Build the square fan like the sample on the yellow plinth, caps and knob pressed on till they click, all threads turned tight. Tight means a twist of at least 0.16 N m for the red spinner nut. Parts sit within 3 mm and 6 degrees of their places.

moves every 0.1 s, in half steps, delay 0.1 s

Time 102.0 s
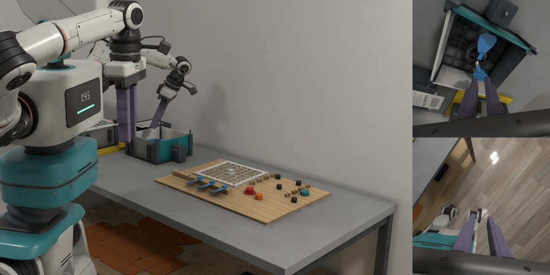C515 R458581548500600500477500403026e414530489 L453632776461592507477498403015e413550740

L553488422492558478500
L560500405486570475503
L561508397482574474500
L564512394478574478504
L563516391473574481500
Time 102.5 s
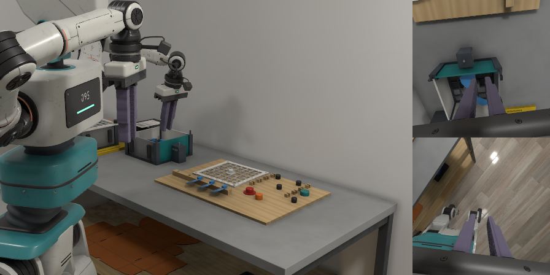C515 R458581548500600500477500403026e414530489 L468632750489599512423499436019e403547738

L563518390470574484500
L559520389470574488500
L557522388469574492500e546546517
L555522390468574496503e562550515
L551522389467574500504e579552510
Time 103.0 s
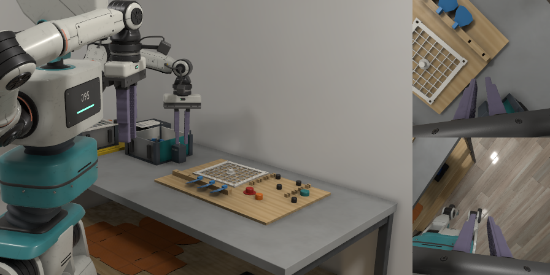C515 R458581548500600500477500403026e414530489 L484637720498599486400498503022e413557742

L548524391469574504500e597562504
L546528395472572507500
L541530400475568512500
L531530420480556511500
L522526449486536508500
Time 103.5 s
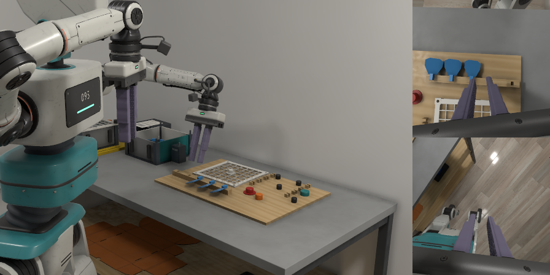C515 R458581548500600500477500403026e414530489 L496644692475592470422499563023e442576738

L511518474493518505500
hold
L500502498500502498500
hold
hold
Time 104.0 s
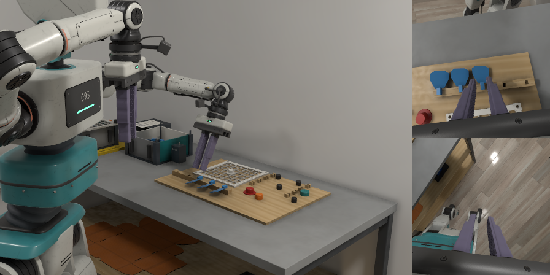C515 R458581548500600500477500403026e414530489 L497647689471591469428500569023e447579736

L500516502500500500500
L500532502500502500500
L500534500
L500526500
L498516502
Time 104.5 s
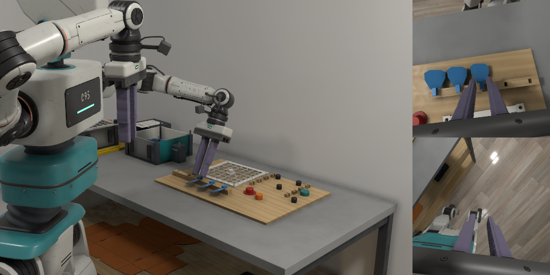C515 R458581548500600500477500403026e414530489 L497653689470590470429500570023e447580735

L500506500
hold
L500498500500500500477
hold
L500500500
hold
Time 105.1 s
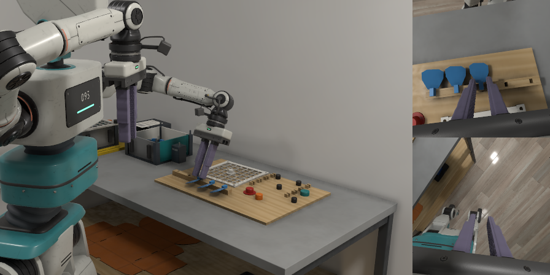C515 R458581548500600500477500403026e414530489 L497654689470591470429500570013e447580735

hold
hold
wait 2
L500486500
L500468500
L500444500
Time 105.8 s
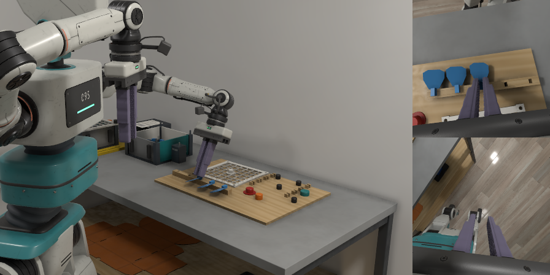C515 R458581548500600500477500403026e414530489 L497651689470591470429500570009e447580735

L499426504500498500500
L492430521500480500500
L482446543500458502500
L471460568500438502500
L466468583500424500500
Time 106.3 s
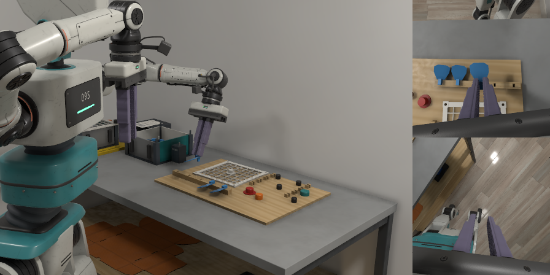C515 R458581548500600500477500403026e414530489 L493634698480591463411499546009e434570741

L465474589498418500500e375434514
L465480593500418500500
L466484595500418500500
L466488595500418502500
L466488597500418500500
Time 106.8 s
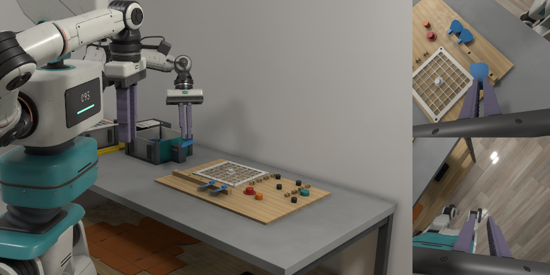C515 R458581548500600500477500403026e414530489 L484629724513590459405500469009e402554740

L464490599502418500500
L463492601502420500500e428474471
L463494601502420500500
L463494603500418500500
L461496605500418500500
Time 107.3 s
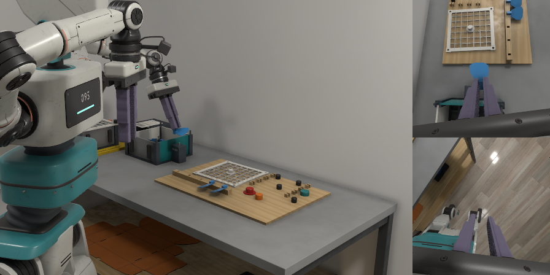C515 R458581548500600500477500403026e414530489 L474627752538590480455500411009e384545732

L459498604502418500500
L457500604502418500500
L455502602500418500500
L458506596500422500500
L468510573502442500500
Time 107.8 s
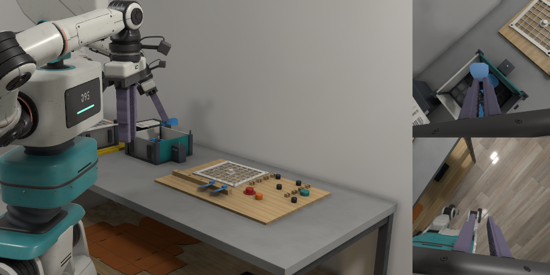C515 R458581548500600500477500403026e414530489 L462627780541590512530499405009e383535727

L480514545502464500500
L490508521502482500500
L497502506
hold
hold
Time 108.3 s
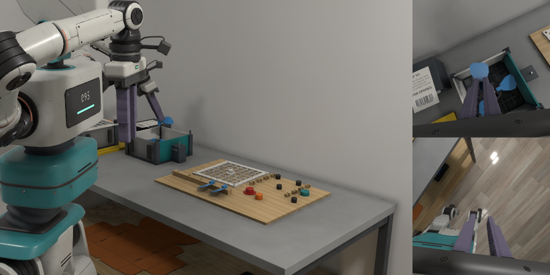C515 R458581548500600500477500403026e414530489 L459629786538590520546500411009e386532726

L506512491498500500500
L510524481
L513540474498498500500
L516552470496498497500
L511548482498498498500
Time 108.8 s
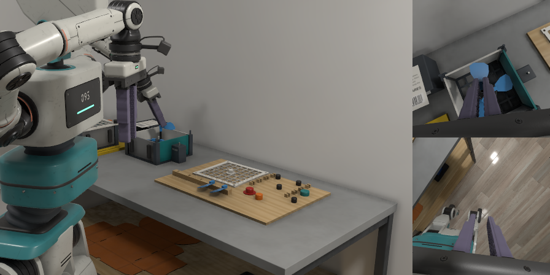C515 R458581548500600500477500403026e414530489 L462637781539590519547498412009e389533728

L505538493
L500526498
L500516500
L498508500
hold
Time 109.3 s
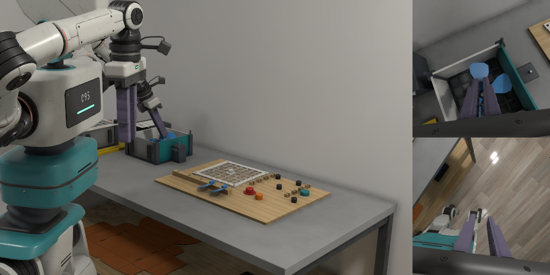C515 R458581548500600500477500403026e414530489 L462644780539590519547498412009e392535730

L500500500
hold
hold
L500506500
L500512500
L500514500500502500500
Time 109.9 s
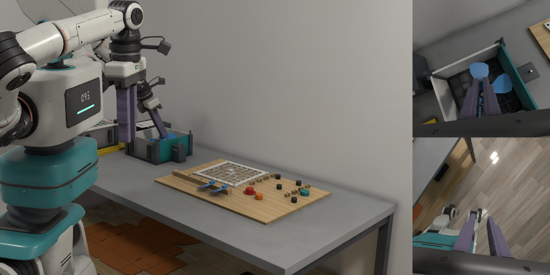C515 R458581548500600500477500403026e414530489 L462645780539590519547498412009e392536731

L500514500
hold
hold
hold
L498502500500502500510
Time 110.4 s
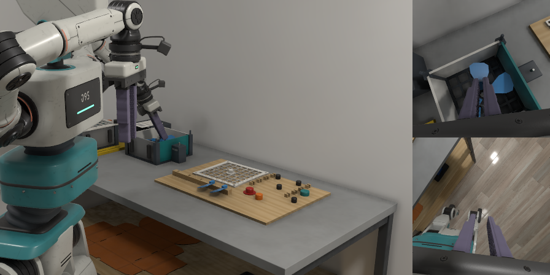C515 R458581548500600500477500403026e414530489 L462646780539590519547498412009e392537731

L498502500500502500506
hold
hold
hold
hold
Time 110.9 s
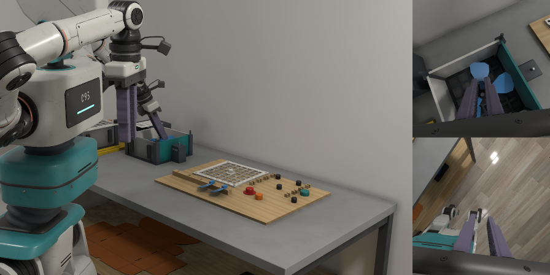C515 R458581548500600500477500403026e414530489 L462647780539590518546498411015e392537731

L500494500
L500482500
L500460500
L500438500
L506434491500506500500
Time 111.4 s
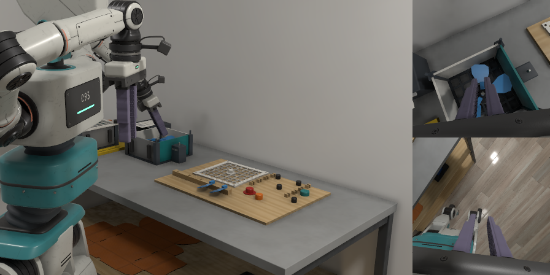C515 R458581548500600500477500403026e414530489 L462638780539590519546498411015e390533728

L513448474498518500500
L525468450498538500500
L541482422500560500500e470532507
L548492405500572500503e481542517
L549500399500576500500e498544524
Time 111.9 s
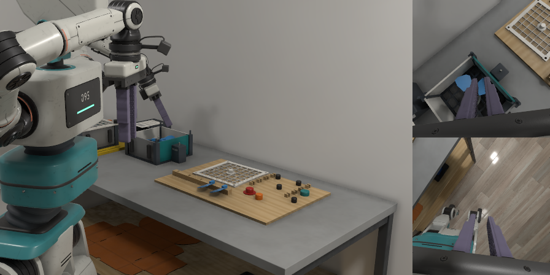C515 R458581548500600500477500403026e414530489 L470630764543590501505498400015e383537728

L547506399500578500500
L545508400500578500500
L545510400500576500503
L545512400500576500500
L543514400500578500500
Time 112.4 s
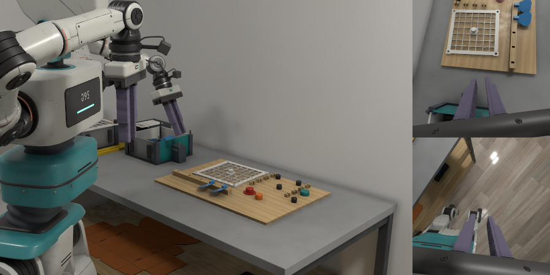C515 R458581548500600500477500403026e414530489 L483632736532591472436499423019e392548736

L540516402500578500500
L540516404498576500500
L540516406498576500503
L539518408500576500500
L539520410500576498500
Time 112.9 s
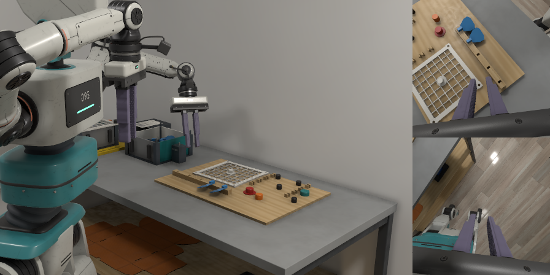C515 R458581548500600500477500403026e414530489 L494636710504590458401499487022e417560742

L539522410500576498500
L539524410500576500500
L538526413500574500500
L537526417500570498503
L531526432500558498500
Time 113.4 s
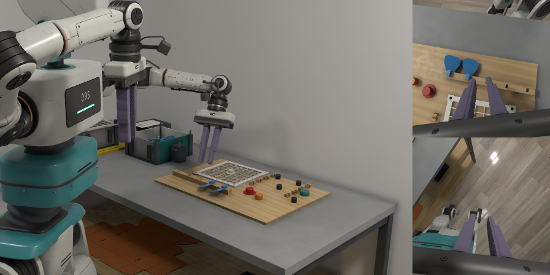C515 R458581548500600500477500403026e414530489 L504643686476590465417499555022e449580734

L520524455500538500500e558526462
L511516476500520500500
L503506492
hold
hold
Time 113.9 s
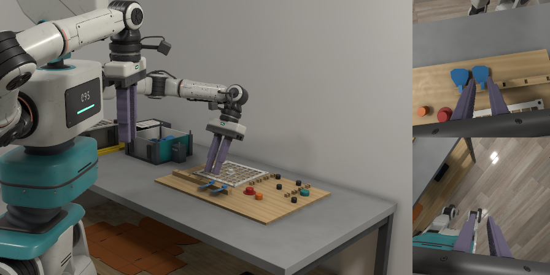C515 R458581548500600500477500403026e414530489 L507647679470591470429499570025e458584728

hold
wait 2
L500518500498500498500
L500534500498502498500
L500534500
L500528500
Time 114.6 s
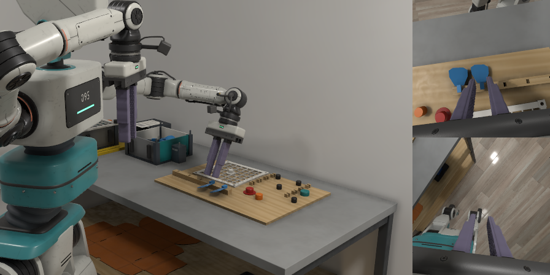C515 R458581548500600500477500403026e414530489 L507651679470591470429500571025e458585728

L500516500
hold
hold
L500500500500500500475
hold
hold
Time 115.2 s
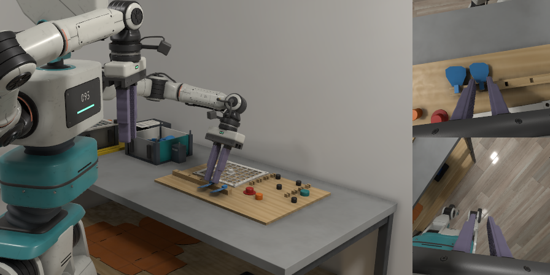C515 R458581548500600500477500403026e414530489 L507654679470591470429501571025e458586728

hold
hold
hold
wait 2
L500486500
L500470500
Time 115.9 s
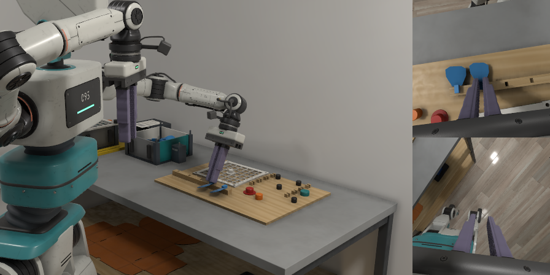C515 R458581548500600500477500403026e414530489 L507653679470591470429501571009e458586728

L498452502500498500500
L495440505500490500500
L478442518500466500500
L459452535500442500500
L451462546498428502500
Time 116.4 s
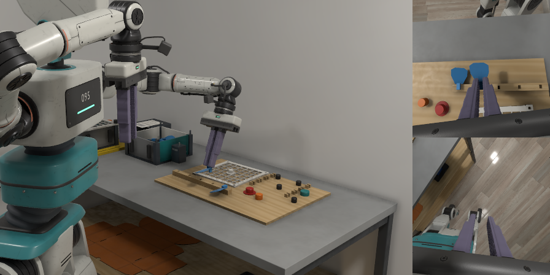C515 R458581548500600500477500403026e414530489 L502639684479591464414501551009e446578736

L450472550498422502500
L452478552498420502500
L453482554500420502500e368426510
L457484559500420500500e373438495
L458486561500420500500
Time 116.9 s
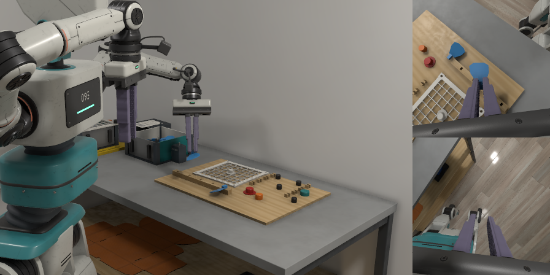C515 R458581548500600500477500403026e414530489 L489633698510591459403501477009e410557742

L458486565500422502500
L459488568500422502500
L461490568500420500500
L461490570500420500500
L460492572500422502500
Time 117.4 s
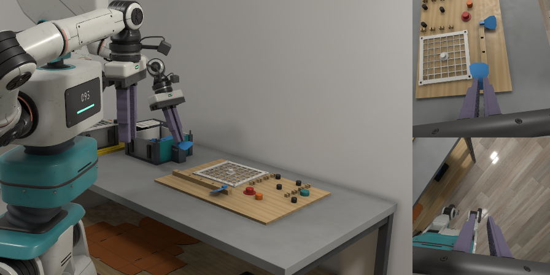C515 R458581548500600500477500403026e414530489 L478630717536590477446500416009e384542731

L464492573502424502500
L470494562502436500500e466470461
L475496546500450500500e447544490
L478496543500454500500e433610510
L479496547500454500500e442650516
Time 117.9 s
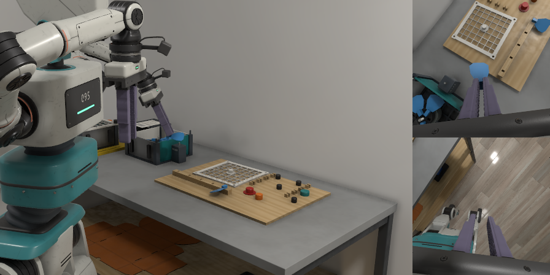C515 R458581548500600500477500403026e414530489 L470628732543590500500500400009e369546724

L478498551500450502500e463660514
Re500498502 L478498551500448502500e486640508
L476498555502446502500e500608502
L470496566502436502500e506552503
L466496575500424502500e512504510
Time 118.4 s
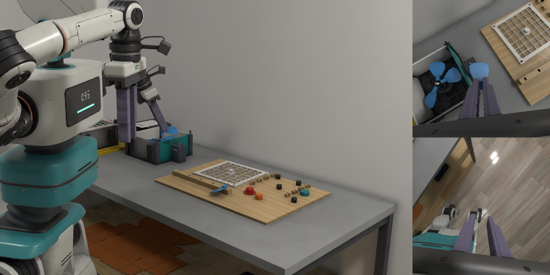C515 R458581548500600500477500403026e414529489 L463627748537590521550500414009e365578725

L465498579500420502500e514486515
L465498579502420500500e521484518
L465500581502418500500e530486524
L467502579500418500500e543484530
L469504578500420500500e547474531
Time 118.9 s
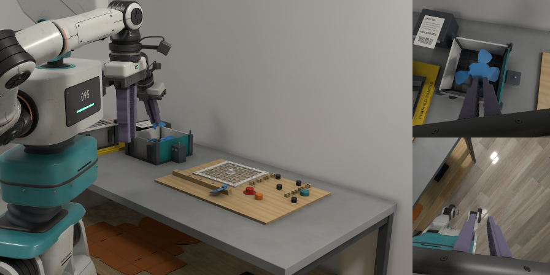C515 R458581548500600500477500403026e414529489 L454627770511591540596500473009e372575731

L473506572502428500500
L480508553502446500500
L488510532502466500500
L493506515502484500500
hold
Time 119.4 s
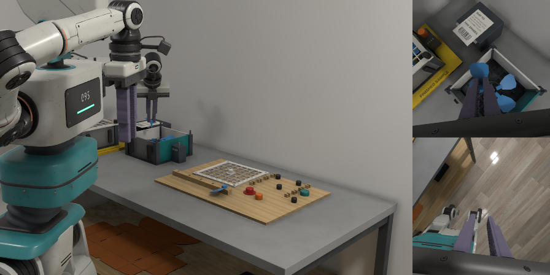C515 R458581548500600500477500403026e414529489 L449629782492590542599500517009e381571736

hold
L510510500
L522524504500502500500
L531540506500504500500
L535550506
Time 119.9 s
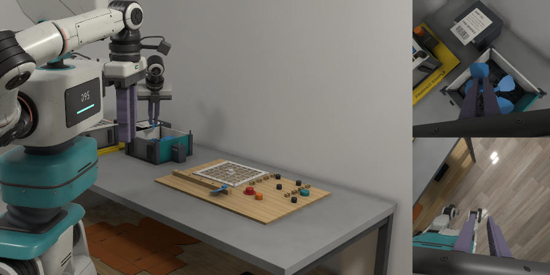C515 R458581548500600500477500403026e414529489 L453634783493590542599500516009e385572737

L524548504500502498500e519512506
L508538501e504516501
L500526500e500506500
L500516500e500504500
Le500504500
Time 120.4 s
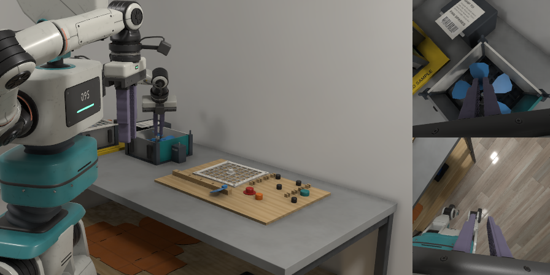C515 R458581548500600500477500403026e414530489 L456644784494590542599500515009e387574738

L500502500
hold
hold
hold
L500506500
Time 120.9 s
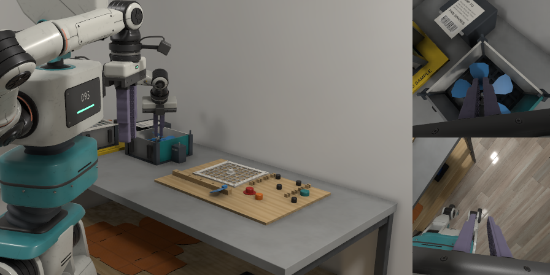C515 R458581548500600500477500403026e414529489 L456644784494590542599500515009e387574738

L500512500
L500514500500498500500
L498512500500496500500
L498508500
hold
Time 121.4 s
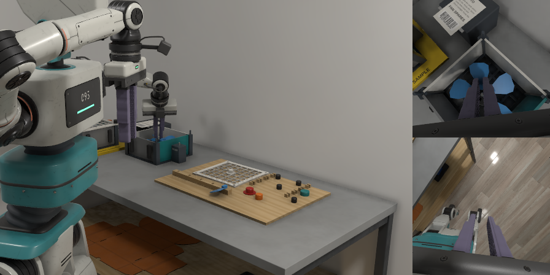C515 R458581548500600500477500403026e414529489 L456647784493590542599500517009e388574739

hold
hold
L500502500500500500510
L500502500500500500506
hold
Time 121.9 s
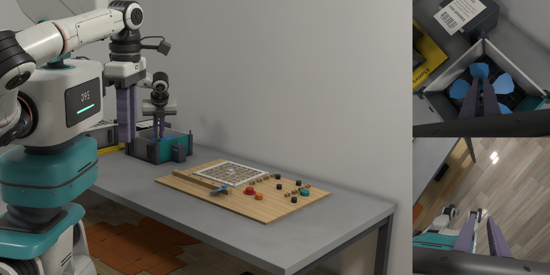C515 R458581548500600500477500403026e414529489 L456647784493590542599499517010e388574739

hold
L500492500
L500478500
L500458500
L500436500
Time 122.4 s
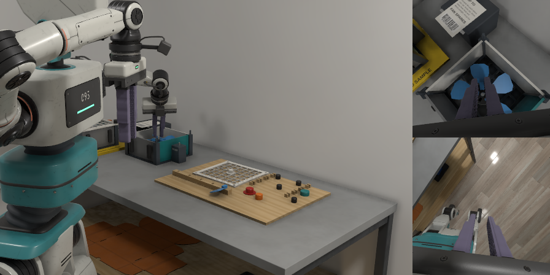C515 R458581548500600500477500403026e414529489 L456642784493590542599499517015e387573739

L509434485496502501500
L521450461492508501500e509500504
L541472432486516499500e515506507
L558488405478524498500e527508509
L568498386474528499503e543510512
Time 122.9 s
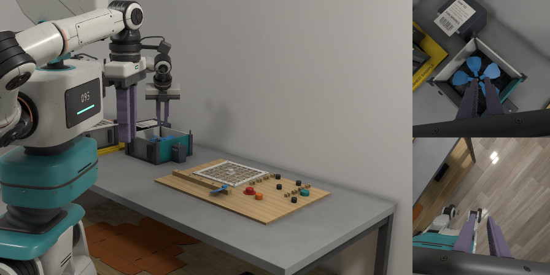C515 R458581548500600500477500403026e414530490 L464630769498594533600500505015e391573740

L569504378474528499500
L569510378473528501504
L567514378473528503500
L567514380473528505500e577504510
L565514380473528505500
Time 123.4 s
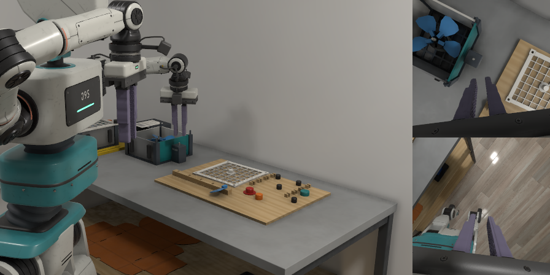C515 R458581548500600500477500403026e414529489 L483633736501600508598500478019e408574743

L565516380472528507500
L562518381474528509500
L562518381476528510503
L562518381476528510500
L560520383476528510504
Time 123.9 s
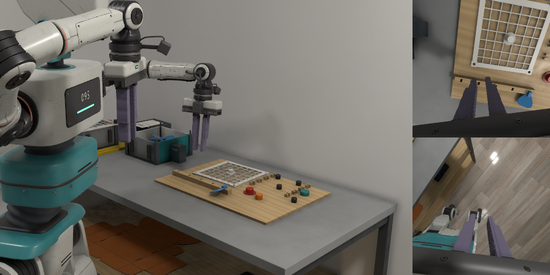C515 R458581548500600500477500403026e414529489 L500638703491599485588501452022e436572740

L558522385477528512500
L557526386479526512500
L557528390479526514500e608506432
L547526411484522511500
L531522443491514506500
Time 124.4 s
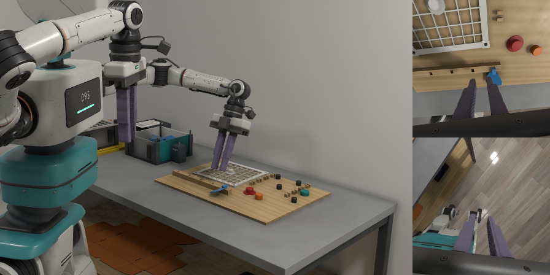C515 R458581548500600500477500403026e414529489 L515644673473592471573501432023e466573723

L513518472495506503500
L506506489
hold
L500500500
hold
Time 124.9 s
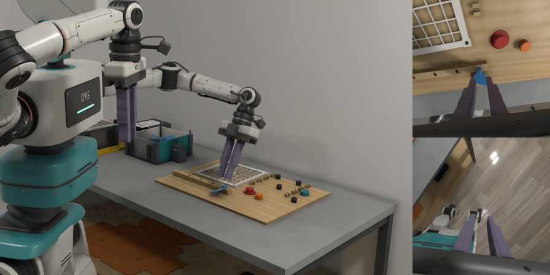C515 R458581548500600500477500403026e414529489 L517647669470591470571500430023e469575720

hold
L500500502
hold
L500500502
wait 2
L500516500498500500500
L500532500498502500500
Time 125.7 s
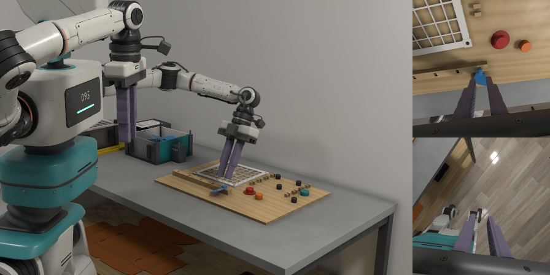C515 R458581548500600500477500403026e414529489 L517648669471591470571500430023e469575720

L500536500
L500528500
L500516500
hold
hold
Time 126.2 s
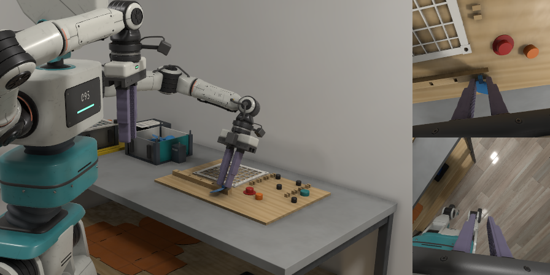C515 R458581548500600500477500403026e414529489 L517654669470591470571500429023e470577719

L500498500500500500477
hold
hold
hold
hold
hold
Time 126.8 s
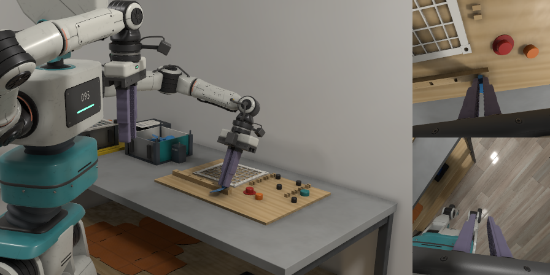C515 R458581548500600500477500403026e414529489 L517654669470591470571500429009e470577719

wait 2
L500488500
L500472500
L500452502
L497438508500498500500
L477438534498496498500
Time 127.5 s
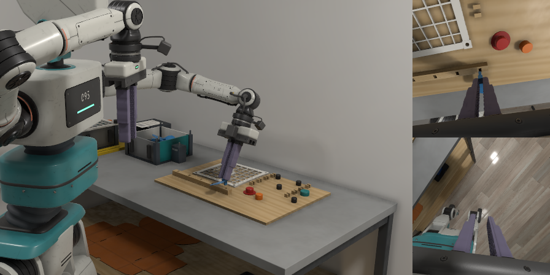C515 R458581548500600500477500403026e414529489 L517644670471591470571499430009e468574721

L458446565496494497500
L443456587495492495500
L435466598495490495500
L432474603497490495500
L432478603497490495500
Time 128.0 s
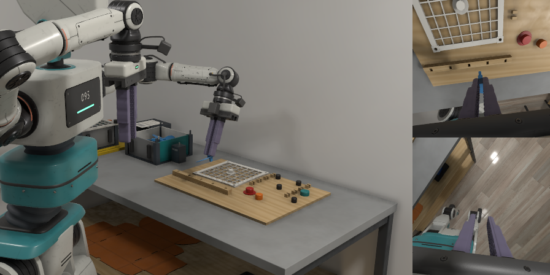C515 R458581548500600500477500403026e414529489 L501633694479591464577493436009e443572738

L432482605499490496500
L432486605501490496500
Re498500500 L432488605502492498500e416510513
L432488605504492501500e426514507
L430490607506492501500
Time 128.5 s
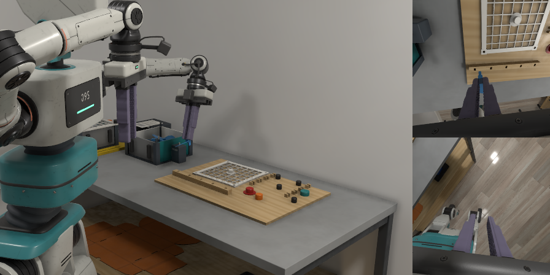C515 R458581548500600500477500403026e414529489 L483629723486592463582490444009e417573743

L430492607506492503500e445488502
Re500496502 L430494607503492505500e456464498
L430496607503492507500e470450497
L428496607502492509500e487446496
L430498607502494509500e503446494
